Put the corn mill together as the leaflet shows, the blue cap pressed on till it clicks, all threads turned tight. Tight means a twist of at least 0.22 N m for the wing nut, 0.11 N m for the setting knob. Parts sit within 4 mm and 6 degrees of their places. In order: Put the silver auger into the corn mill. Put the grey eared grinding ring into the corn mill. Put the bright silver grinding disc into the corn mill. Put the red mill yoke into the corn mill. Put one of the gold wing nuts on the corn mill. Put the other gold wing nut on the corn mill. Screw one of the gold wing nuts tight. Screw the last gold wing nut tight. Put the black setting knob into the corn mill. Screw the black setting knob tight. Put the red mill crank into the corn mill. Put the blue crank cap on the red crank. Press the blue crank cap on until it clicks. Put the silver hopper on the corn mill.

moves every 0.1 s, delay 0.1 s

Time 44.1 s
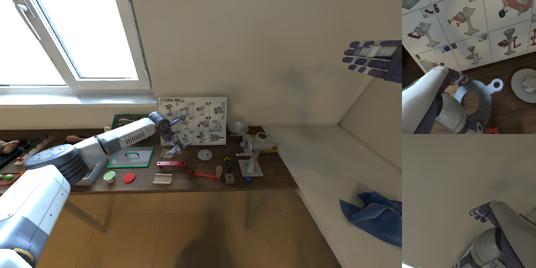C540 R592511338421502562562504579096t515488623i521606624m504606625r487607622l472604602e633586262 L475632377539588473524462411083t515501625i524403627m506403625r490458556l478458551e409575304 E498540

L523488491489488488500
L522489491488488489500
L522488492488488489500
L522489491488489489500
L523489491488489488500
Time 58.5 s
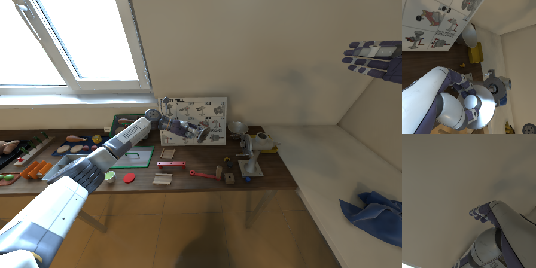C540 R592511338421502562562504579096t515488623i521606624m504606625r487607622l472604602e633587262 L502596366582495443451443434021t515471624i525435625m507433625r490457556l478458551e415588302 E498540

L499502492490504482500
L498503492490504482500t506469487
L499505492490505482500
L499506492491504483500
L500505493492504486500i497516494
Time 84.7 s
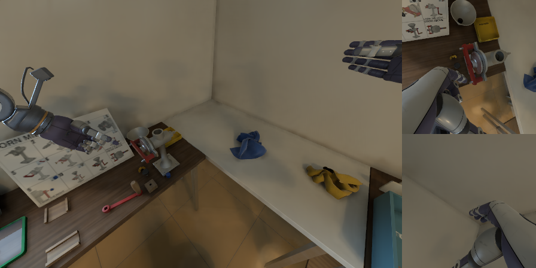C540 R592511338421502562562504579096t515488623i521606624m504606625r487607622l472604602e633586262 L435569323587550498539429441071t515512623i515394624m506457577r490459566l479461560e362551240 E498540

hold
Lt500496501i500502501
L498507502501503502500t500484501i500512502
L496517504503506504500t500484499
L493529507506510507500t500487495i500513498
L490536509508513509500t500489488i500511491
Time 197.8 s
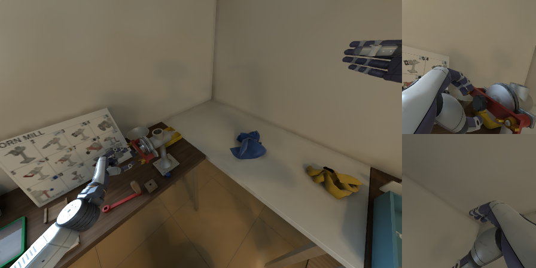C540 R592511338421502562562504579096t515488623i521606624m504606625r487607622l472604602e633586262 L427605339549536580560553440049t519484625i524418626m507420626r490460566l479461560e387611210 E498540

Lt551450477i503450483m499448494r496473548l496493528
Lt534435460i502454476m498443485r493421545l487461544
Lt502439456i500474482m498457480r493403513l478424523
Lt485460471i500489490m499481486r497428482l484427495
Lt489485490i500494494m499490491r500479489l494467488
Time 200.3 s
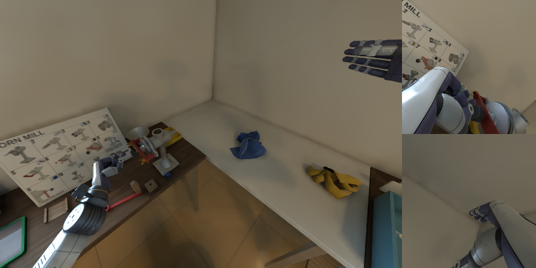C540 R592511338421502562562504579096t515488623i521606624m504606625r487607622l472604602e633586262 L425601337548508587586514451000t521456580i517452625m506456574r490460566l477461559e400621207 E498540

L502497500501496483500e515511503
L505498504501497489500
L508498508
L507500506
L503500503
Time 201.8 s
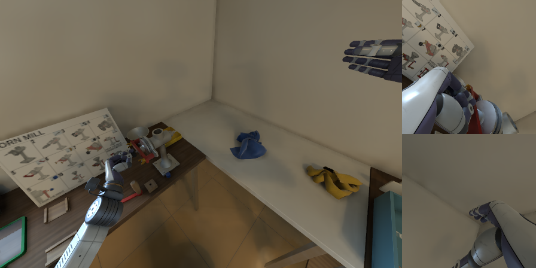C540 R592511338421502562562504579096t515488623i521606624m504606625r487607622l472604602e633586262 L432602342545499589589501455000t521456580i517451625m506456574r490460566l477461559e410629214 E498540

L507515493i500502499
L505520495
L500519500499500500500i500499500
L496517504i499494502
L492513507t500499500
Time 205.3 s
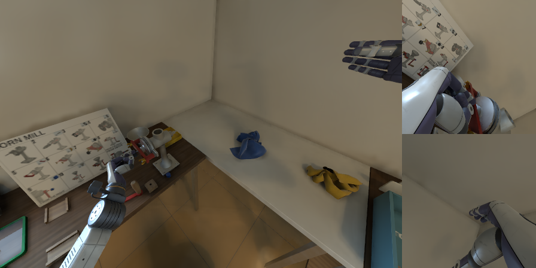C540 R592511338421502562562504579096t515488623i521606624m504606625r487607622l472604602e632586263 L434605340545499589589501455000t521456580i518455624m506456574r490460566l477461559e412629212 E498540

L496521505i499499500
L492515509i499497501
L490511510i498492503
L488503512i497489504
L487497513
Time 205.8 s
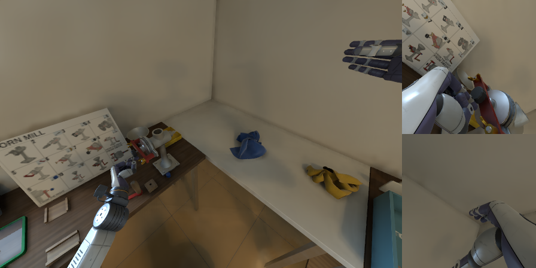C540 R592511338421502562562504579096t515488623i521606624m504606625r487607622l472604602e632586263 L432611343546500589589500454000t521456580i520465619m506456574r490460566l477461559e414630211 E498540

L488489513i496484507
L489483511
L492477509i494474511
L494472507i494471512
L495477506i493468513e487496513
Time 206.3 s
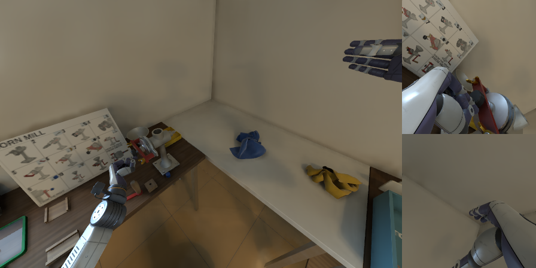C540 R592510338421501562562504579096t515488623i521606624m504606625r487607622l472604602e632586264 L431604344545498589589502455000t521458581i520466618m506456574r490460566l477461559e408629216 E498540

L501497504i494471509
L506507498i496480504
L511508491i497487501
L511511490i498492501
L508517493i499500500
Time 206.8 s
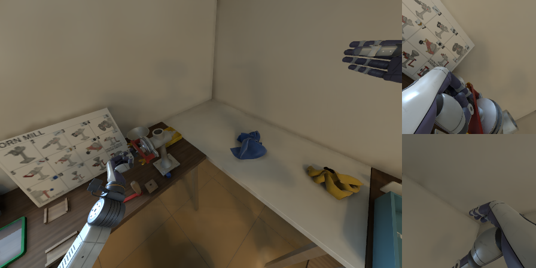C540 R592511338421502562562504579096t515488623i521606624m504606625r487607622l472604602e633586262 L434603341545499589589501455000t521456580i515428629m506456574r490460566l477461559e411629213 E498540

L503523497i499509499
L499526500i499516498
L497520503i500523498
L495508506i502521497
L493501509i502517497
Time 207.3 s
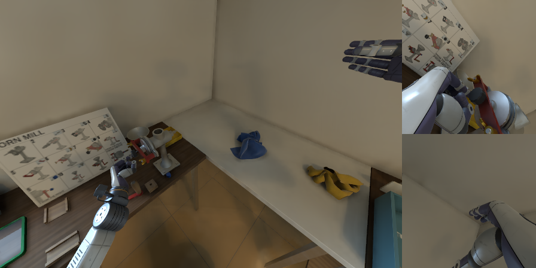C540 R592510338421502562562504579096t515488623i521606624m504606625r487607622l472604602e633586262 L432610342545500589589500455000t521456580i515437628m506456574r490460566l477461559e414630211 E498540

L492497510i502515496
L493491508i501512497
L496486505i501509497
L501484501i501508497
L504485498
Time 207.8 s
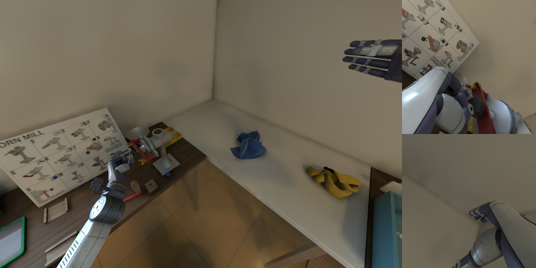C540 R592511338421502562562504579096t515488623i521606624m504606625r487607622l472604602e633586262 L429606346545500589589500455000t521456580i516448626m506456574r490460566l477461559e408628216 E498540

L504490496
Li501510496
Li501511496
Li502512496
Li502512495
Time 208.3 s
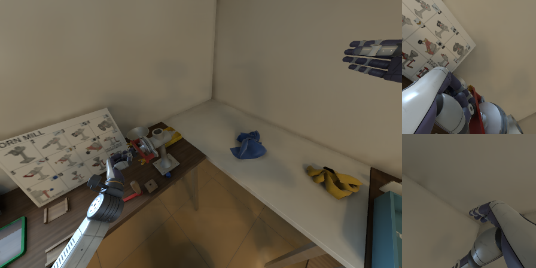C540 R592511338421502562562504579096t515488623i521606624m504606625r487607622l472604602e633586262 L430604345545499589589500455000t521456580i517449625m506456574r490460566l477461559e406628216 E498540

L503500496i502513495
L507498492i502513494
L510499487i503514494e508502489
L512505486i502513494
L509512488i502508496
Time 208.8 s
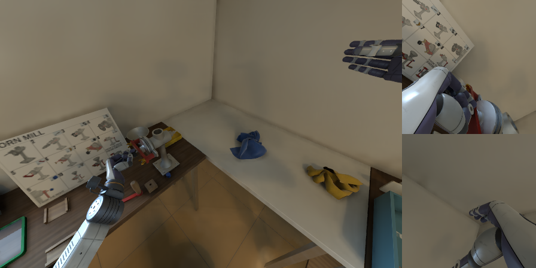C540 R592511338421502562562504579096t515488623i521606624m504606625r487607622l472604602e633586262 L432603342545499589589500455000t521456580i519462620m506456574r490460566l477461559e408628214 E498540

L506514493i500499501
L503515498i498492504
L500515501i498492504
L496514504i499493503
L491512509i499493503
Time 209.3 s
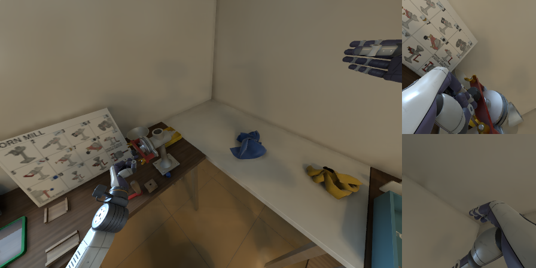C540 R592511338421502562562504579096t515488623i521606624m504606625r487607622l472604602e633586262 L434609341545500589589500455000t521456580i518459622m506456574r490460566l477461559e413630210 E498540

L488506512i498491503
L487499513i498489504
L488490512i498488504
L491483509i498490503
L497480504i499496501
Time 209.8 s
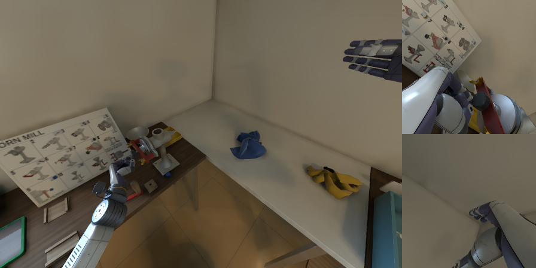C540 R592511338421502562562505579096t515488623i521606624m504606625r487607622l472604602e633586261 L430609345545500589589500455000t521456580i516448626m506456574r490460566l477461559e410629214 E498540

L502483498
L506486495
L509489492
L510496490
L512502489
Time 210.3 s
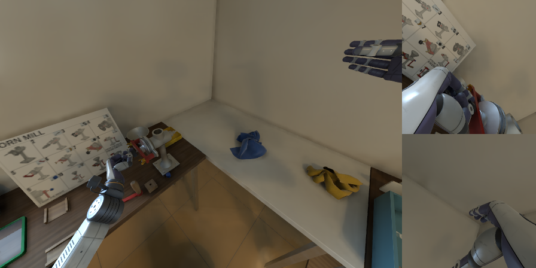C540 R592511338421502562562504579096t515488623i521606624m504606625r487607622l472604602e633586262 L431602343545499589589500455000t521456580i516443627m506456574r490460566l477461559e407627215 E498540

L511509489i501505499e515505487
L510515491i501509498e517505486
L506521495i500512497e516504487
L501527500i500513497e512504490
L496530506i499512496
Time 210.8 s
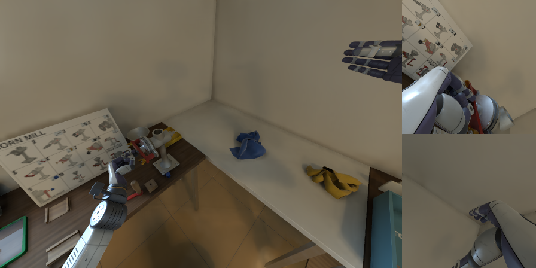C540 R592511338421501562562504579096t515488623i521606624m504606625r487607622l472604602e632587263 L434606341545498589589502455000t521456580i518455624m506456574r490460566l477461559e412630212 E498540

L490521511i500503499
L488508512i499499500
L487500513i499496502
L488494511i498493503
Li498493503
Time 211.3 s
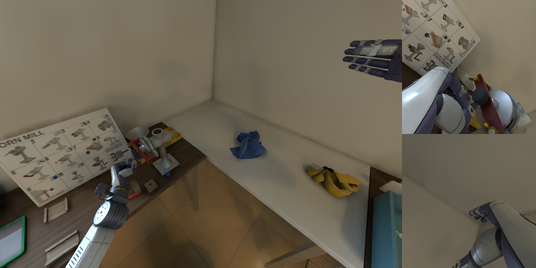C540 R592510338421502562562504579096t515488623i521606624m504606625r487607622l472604602e633586262 L431612344545501589589500455000t521458581i519460622m506456574r490460566l477461559e412630213 E498540

Li498493502
hold
L502496497
L502497498
L500499500
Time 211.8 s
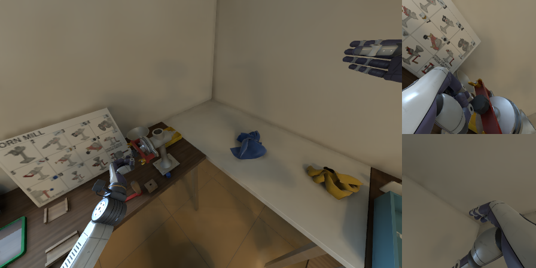C540 R592511338421502562562504579096t515488623i521606624m504606625r487607622l472604602e633586262 L430610345545500589589500455000t521456580i517451625m506456574r490460566l477461559e411629214 E498540

L498501500
L495503498
L492504495
L489504492i499500500
L487503490
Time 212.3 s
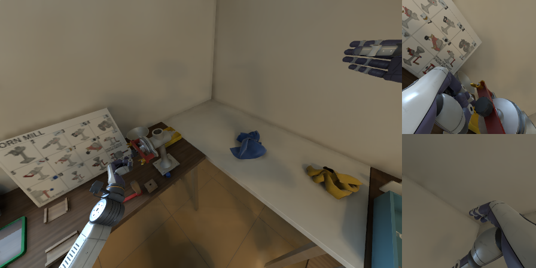C540 R592511338421502562562504579096t515488623i521606624m504606625r487607622l472604602e633586262 L427612344545500589589500455000t521456580i518455624m506456574r490460566l477461559e410628212 E498540

L489501491i500498501
L492501493
L496500496
hold
hold
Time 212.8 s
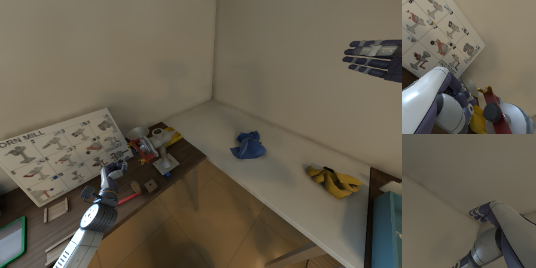C540 R592511338421502562562504579096t515488623i521606624m504606625r487607622l472604602e633586262 L423612341545500589589500455000t521456580i518453624m506456574r490460566l477461559e408627208 E498540

hold
Lt500500502i499497501m500500501
Lt499502517i499482504m500499511
Lt497519538i501465504m499488532l501500500
Lt495542540i503458501m499459546
Lt496551522i505464497m501446535
Lt498536505i504476496m501459516l501500500
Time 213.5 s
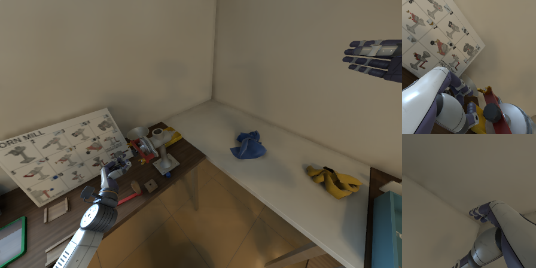C540 R592511338421502562562504579096t515488623i521606624m504606625r487607622l472604602e633586262 L423612341545500589589500455047t517485624i519414629m505431619r490460566l478461559e408627208 E498540

Lt499517498i504485496m501475502
Lt499506498m500488499
Lm500493499
hold
Lt500501500
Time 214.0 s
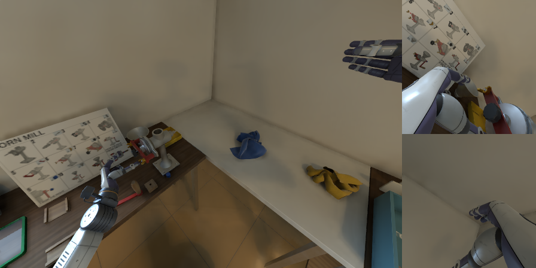C540 R592511338421502562562504579096t515488623i521606624m504606625r487607622l472604602e633586262 L423612341545500589589500455096t515511623i523398626m506394625r490460566l479461559e408627208 E498540

hold
hold
hold
Lt500498501i500499500m500502500
L500500500501503497500t500483501i500510500m500513500
L500500500503506493500t500484501
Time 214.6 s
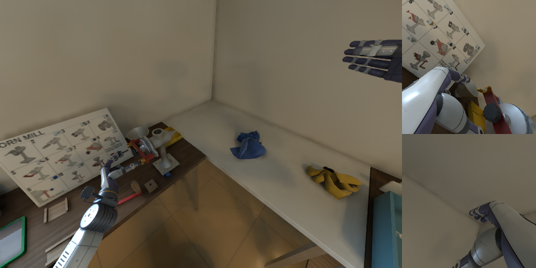C540 R592511338421502562562504579096t515488623i521606624m504606625r487607622l472604602e633586262 L423612341546499589589499454093t514508624i523401626m506398625r490460566l479461559e408627208 E498540

L499501500505510489500t501488500i501509499m500512500
L498501500505512486500t501495500i501509499m500512500
L498500500505513485500t500500498i500511500m500512500
L499500500504513485500t499498498i500512500m500512500
L499501500503514485500t500490499i500505500m500505500
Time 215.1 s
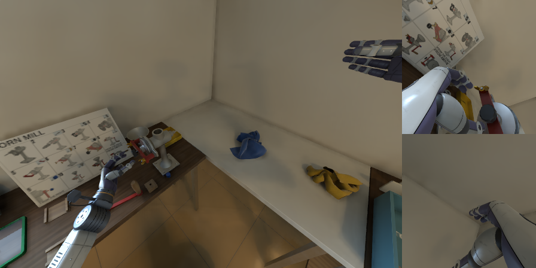C540 R592511338421502562562504579096t515488623i521606624m504606625r487607622l472604602e633586262 L423611341560480577576485437061t515495624i524420625m506419625r490460566l479461559e408626207 E498540

L500500501502514485500t500489500i500504500m500505500
L499500501500514486500t500496500i500503500e488494505
L499500501499514486500t501484499i499511499m500511498r500500498l500499498
L500500500497515486500t500496500i500502500m500502500r500500499l500499500
L500499500496515486500t501484497i499506499m500506498r500500498l500500499e485492507
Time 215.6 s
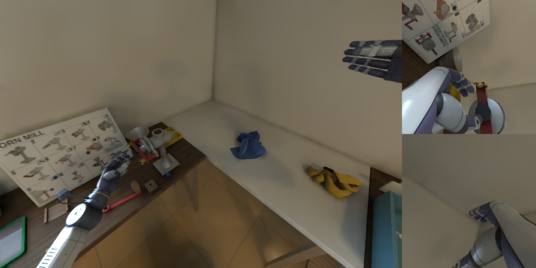C540 R592511338421502562562504579096t515488623i521606624m504606625r487607622l472604602e633586262 L424611340570463561553468421034t516478624i523429625m506429624r490460565l478461558e402623210 E498540

L500500500495514487500t499505500i500495500m500495501r500500501l500500501
L500500501493514487500e484491508
L501499500492514487500l501500501
L501499500491514488500e482488508
L500499500490513488500
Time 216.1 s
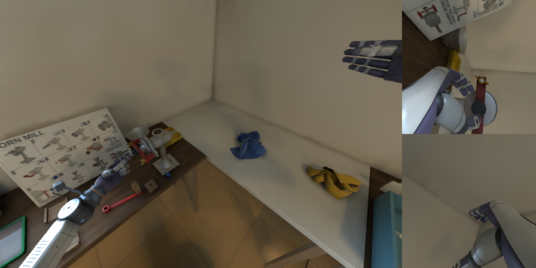C540 R592511338421502562562504579096t515488623i521606624m504606625r487607622l472604602e633586262 L424610340574454549523450417043t514483624i523424625m506424625r490460566l479461559e393618213 E498540

L500499500489512489500e481485508
L500499499488512489500e481484508
L501499499486512490500
L501499499485511490500e481482508
L500498499485510491500
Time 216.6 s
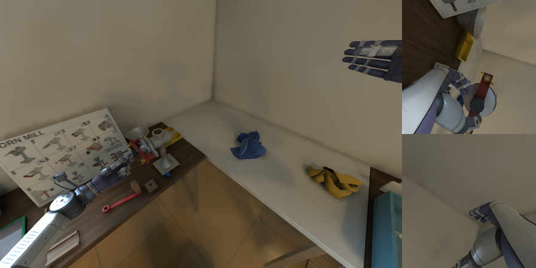C540 R592511338421502562562504579096t515488623i521606624m504606625r487607622l472604602e633586262 L424609339574450544496431428044t514483624i523424625m506424625r490460566l479461559e383610218 E498540

L500498499484509492500e482480508
L501497499483508493500e482478509
L501498499483508493500
L501498499482507494500e483476509
L500498499481506494500
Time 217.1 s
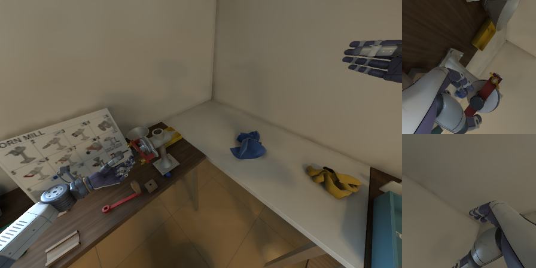C540 R592511338421502562562504579096t515488623i521606624m504606625r487607622l472604602e633586262 L425608339574454548477415453044t514483624i523424625m506424625r490460566l479461559e375599222 E498540

L501498498481505495500
L500497498481504496500e485473509
L501497498481503496500
L501497498480503497500
L500497498480502497500
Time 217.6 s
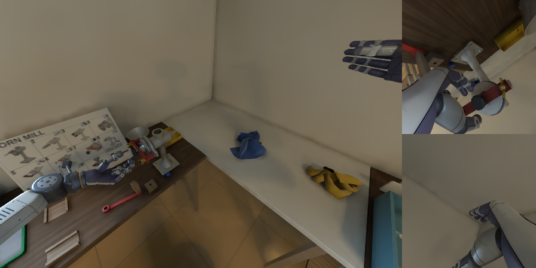C540 R592511338421502562562504579096t515488623i521606624m504606625r487607622l472604602e633586262 L425608338575466557469406485044t514483624i523424625m506424625r490460566l479461559e367585227 E498540

L500496499479501498500
L501497498479500498500
L501496499480499499500
L501497498480498500500
L501496498480497500500
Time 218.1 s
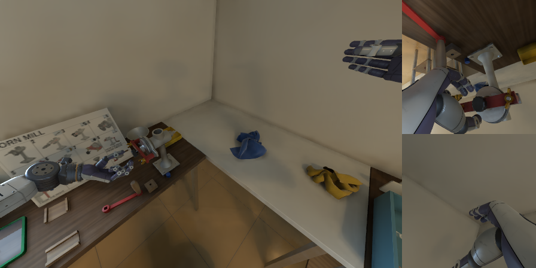C540 R592511338421502562562504579096t515488623i521606624m504606625r487607622l472604602e633586262 L425607338574486566466408518044t514483624i523424625m506424625r490460566l479461559e363570232 E498540

L502497499481497500500
L506498505486498500500
L511499511491499500500
L513499513
L510499510
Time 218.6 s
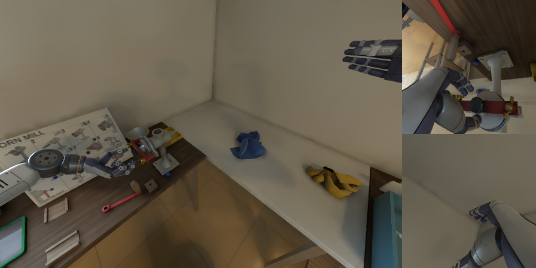C540 R592511338421502562562504579096t515488623i521606624m504606625r487607622l472604602e633586262 L429606341571500570465413536044t514483624i523424625m506424625r490460566l479461559e364574238 E498540

L505500505
L502500501
hold
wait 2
Lt501495500i500504500m500505500
hold
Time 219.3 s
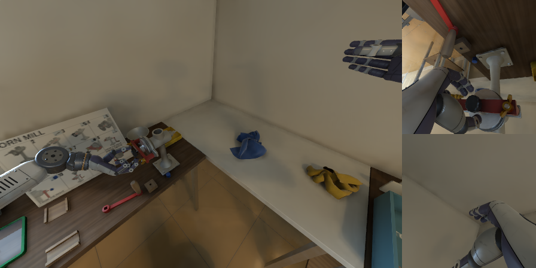C540 R592511338421502562562504579096t515488623i521606624m504606625r487607622l472604602e633586262 L430606342571500570465413536043t514483624i523424625m506424625r490460566l479461559e365576239 E498540

Lt500495500i500504500m500505500
Lt500496500i500504500m500505500
Lm500505500
Lt500497500i500503500m500505500
Lt500497500i500503500m500505500
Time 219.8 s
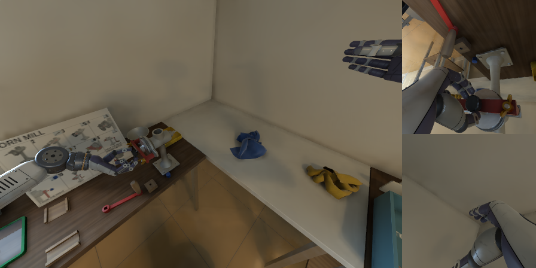C540 R592511338421502562562504579096t515488623i521606624m504606625r487607622l472604602e633586262 L430606342571500570465413536029t515476624i523431625m506433625r490460566l479461559e365576239 E498540

Lt500500501i500503501m501500500
Lt500501500i500504500
Lt500495499i500501500m500504499
Lt501486496i499505498m499508497r500500498l500500498
Lt501482495i499507497m499510496r500500497
L500500500508500507500i499507498r500500497l501500497
L499501500521500521500t502484496i499508498m500510497r500500497
L499501500529500529500r500500497l501499498
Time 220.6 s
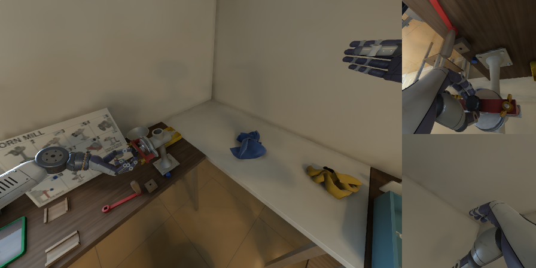C540 R592511338421502562562504579096t515488623i521606624m504606625r487607622l472604602e633586262 L430606342571500570471409530024t515474624i523434625m506435625r490460563l479461557e364573237 E498540

L499500500529500529500t500484496m500509497r500500497l500500498
L498500500526500526500t498481495r500500497l500500498
L499500501521500520500t497478493i499510497m500510496r500499497l500500498
L499500500512500511500t496477493l500499498
Lm501511496r500499498l500499498
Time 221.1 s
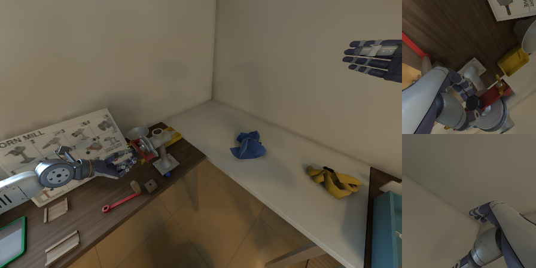C540 R592511338421502562562504579096t515488623i521606624m504606625r487607622l472604602e633586262 L430606342572500570512402487023t519473624i523434625m505436625r490460559l479460553e362563235 E498540

Lt494478493i499511497r500499498
Ll500499499
hold
L498500501503500503500t493478492m500511495r499499499l500499499
L498500501506500506500
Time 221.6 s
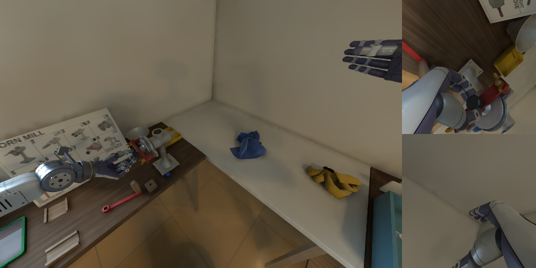C540 R592511338421502562562504579096t515488623i521606624m504606625r487607622l472604602e633586262 L430606342572500570513402486023t519473624i524434625m506436625r490459556l478458551e362563234 E498540

L498500501508500508500
L499500501508499508500t491478492r500499500
L499500501508500508500
L500500501509500508500t489479493e501513494
L499500501509500508500e503522491
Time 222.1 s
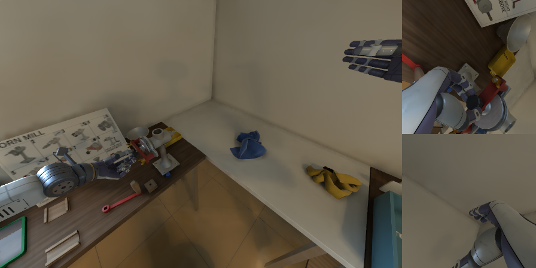C540 R592511338421502562562504579096t515488623i521606624m504606625r487607622l472604602e633586262 L430606342572500570525406475022t521472624i523433625m505436625r490457556l478458551e362564234 E498540

L498500501509499508500t487479493
L498500501509499509500e505526490
L499499501513500512500e509539485
L498499501521500520500e519561477
L499501500527500526500
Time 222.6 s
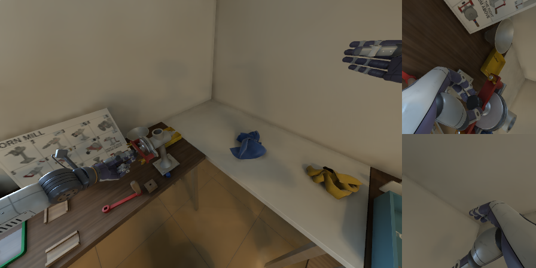C540 R592511338421502562562504579096t515488623i521606624m504606625r487607622l472604602e633586262 L430606342572500570539417460022t521472624i524435625m505435625r490457556l478458551e366580227 E498540

L500501499521499520500t486479492i499508498m501512495
L501501498510499510500
L502503497t486479492i500504499m501513495
hold
hold
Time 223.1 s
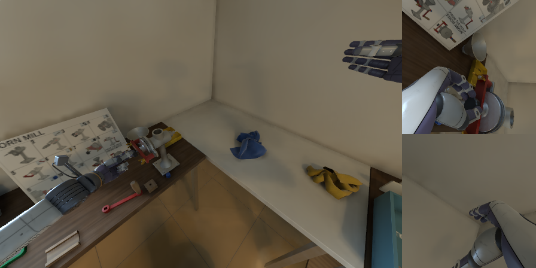C540 R592511338421502562562504579096t515488623i521606624m504606625r487607622l472604602e633586262 L429606343571500570555438444019t522471624i524438624m506435625r490457556l478458551e371593222 E498540

Lt493490497i499502499m500507497
Lt500499500i499500500m499500500
Lt500502500i500498500m499498500
Lt498504500i500496500m500496500
Lt496510500i500489501m500490500r500501502l500501501
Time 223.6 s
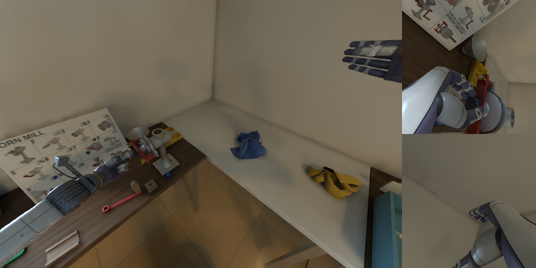C540 R592511338421502562562504579096t515488623i521606624m504606625r487607622l472604602e633586262 L430606342571500570555438444026t523474624i524435624m506432626r490457556l478458551e372593222 E498540

Lt493513500i500485501m500489500r500503503l501503503
Lt494509500r500502506l500501504
Lt496503500i500496500r500501504l500501503
Lr500500503l501501505
Lr500500502
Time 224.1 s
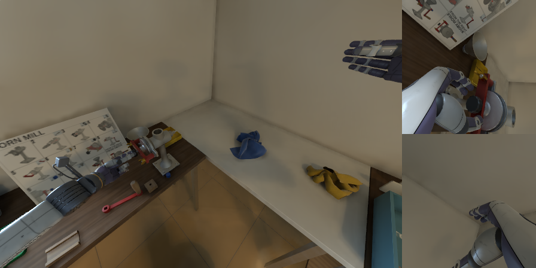C540 R592511338421502562562504579096t515488623i521606624m504606625r487607622l472604602e633586262 L430606342571500570555438444048t516485624i524421625m506421626r490460562l478461556e372593222 E498540

L498500497t499500500r500500502l501500503
L493500493r500500502e500497489
L490491488502501503500r500500502l500500501e500494482
L490477486505503508500r500500502e499492481
L495464487508505513500e498490484
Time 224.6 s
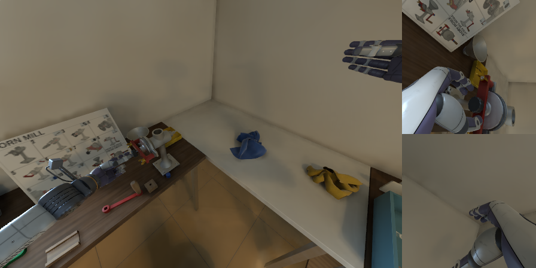C540 R592511338421502562562504579096t515488623i521606624m504606625r487607622l472604602e633586262 L427603338572501569557442441048t515485624i524422625m506421626r490460565l479461559e372591216 E498540

L500459490510506515500e495486491
L504458493511506516500
L504460494511506517500
L504463493511506517500
L504467493510506516500
